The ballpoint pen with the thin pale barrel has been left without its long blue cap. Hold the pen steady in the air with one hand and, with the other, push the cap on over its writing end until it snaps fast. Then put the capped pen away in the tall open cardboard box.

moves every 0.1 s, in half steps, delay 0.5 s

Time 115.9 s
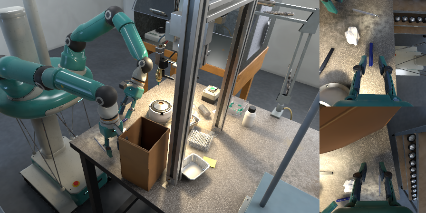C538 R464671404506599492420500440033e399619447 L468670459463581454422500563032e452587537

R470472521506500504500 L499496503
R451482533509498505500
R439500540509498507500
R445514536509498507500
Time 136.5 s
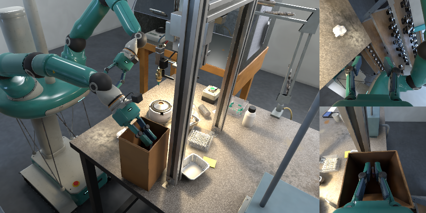C538 R496636384568559456446500416017e394605446 L453635466450557435428431494060e442569555

R485454511500500500503
R473440518503500501500
R458440528505500507516
R441456540507500512500
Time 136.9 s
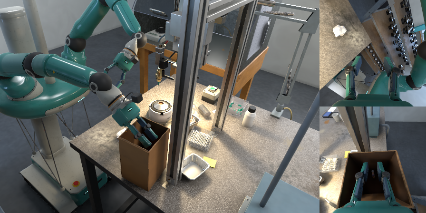C538 R496636384568559456445500416024e394605446 L453635466450557435428431494060e442569555

R432472545509500516523
R428480545511500517500
R435484542511500517514
R449488534510500513500
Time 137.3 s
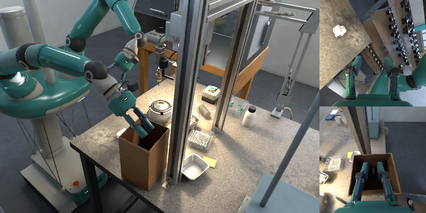C538 R492626387567560456445500416026e390597446 L453635466450557435428430494060e442569555

R470492521506500508500
R488496507
R496498502
hold
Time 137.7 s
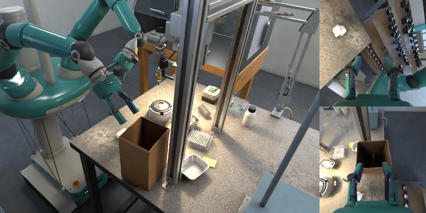C538 R477620397560570461445500416055e378580449 L453635466450557435428431494060e442569555

hold
hold
hold
hold
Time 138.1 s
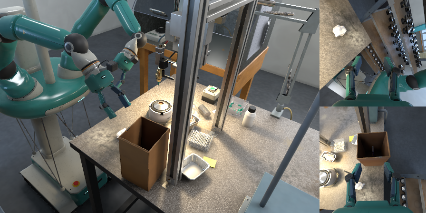C538 R471619400556574463445500416060e373575450 L453635466450557435428431494060e442569555

hold
hold
hold
hold
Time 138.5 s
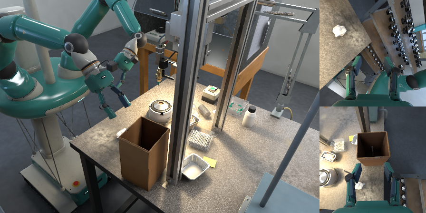C538 R471619400556574463445500416060e373575450 L453635466450557435428431494060e442569555

hold
hold
hold
hold
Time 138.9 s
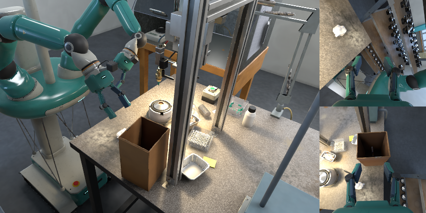C538 R471619400556574463445500416060e373575450 L453635466450557435428431494060e442569555

hold
hold
hold
hold
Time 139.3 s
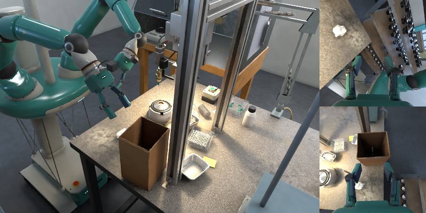C538 R471619400556574463445500416060e373575450 L453635466450557435428431494060e442569555

hold
hold
hold
hold
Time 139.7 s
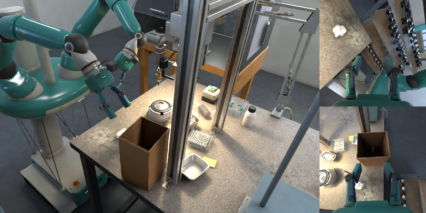C538 R471619400556574463445500416060e373575450 L453635466450557435428431494060e442569555

hold
hold
hold
hold
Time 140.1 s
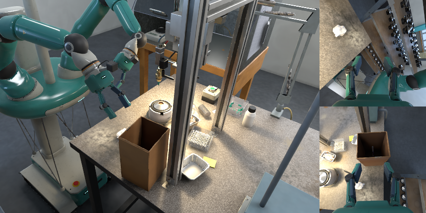C538 R471619400556574463445500416060e373575450 L453635466450557435428431494060e442569555

hold
hold
hold
hold
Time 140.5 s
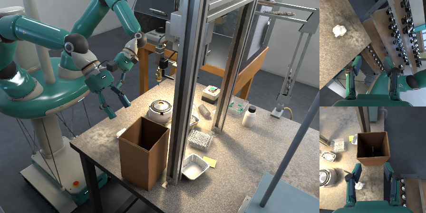C538 R471619400556574463445500416060e373575450 L453635466450557435428431494060e442569555

hold
hold
hold
hold
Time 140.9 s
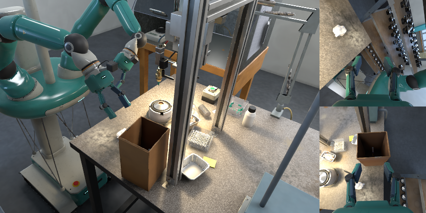C538 R471619400556574463445500416060e373575450 L453635466450557435428431494060e442569555

hold
hold
hold
hold
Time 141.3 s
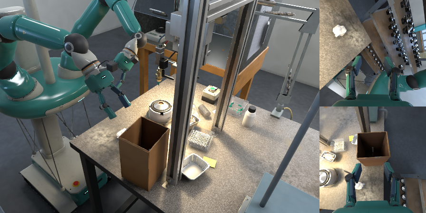C538 R471619400556574463445500416060e373575450 L453635466450557435428431494060e442569555

hold
hold
hold
hold
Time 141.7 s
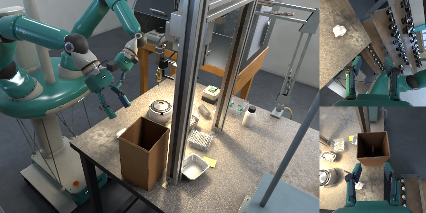C538 R471619400556574463445500416060e373575450 L453635466450557435428431494060e442569555

hold
hold
hold
hold
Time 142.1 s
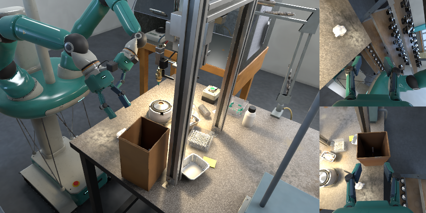C538 R471619400556574463445500416060e373575450 L453635466450557435428431494060e442569555

hold
hold
hold
hold
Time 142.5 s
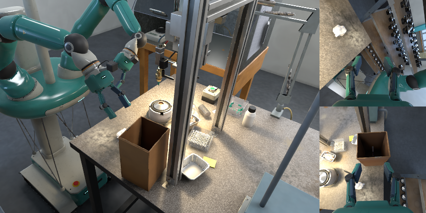C538 R471619400556574463445500416060e373575450 L453635466450557435428431494060e442569555

hold
hold
hold
hold
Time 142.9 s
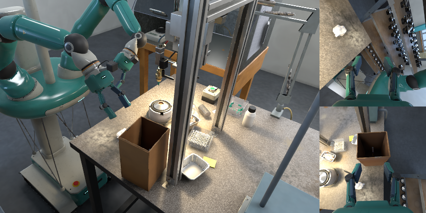C538 R471619400556574463445500416060e373575450 L453635466450557435428431494060e442569555

hold
hold
hold
hold
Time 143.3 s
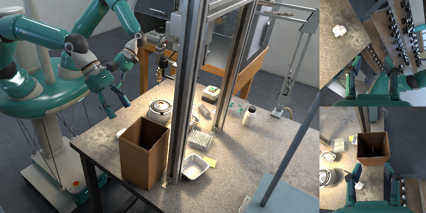C538 R471619400556574463445500416060e373575450 L453635466450557435428431494060e442569555

hold
hold
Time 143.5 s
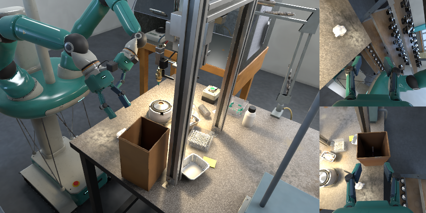C538 R471619400556574463445500416060e373575450 L453635466450557435428431494060e442569555

hold
hold
hold
hold
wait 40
done
